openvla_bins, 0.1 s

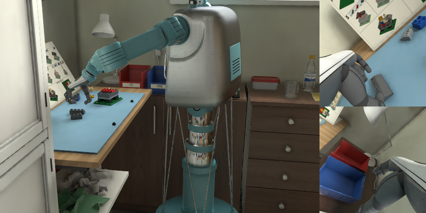R 133 -426 2313, 0 96 29, -90 -13 41, 96, tips 15 -12 123, 21 106 124, 4 106 125. L -365 -12 1749, 0 96 29, 99 4 -11, 36, tips 15 -12 112, 15 -82 113, 6 -44 74. Base. Camera 557, 0 -96 -29

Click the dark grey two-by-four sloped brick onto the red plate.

128 128 128 128 128 128 255 128 128 128 128 128 128 128 128 128 127 131 127 127 127 128 94 128 128 128 128 128 128 128 128 128 128 128 128
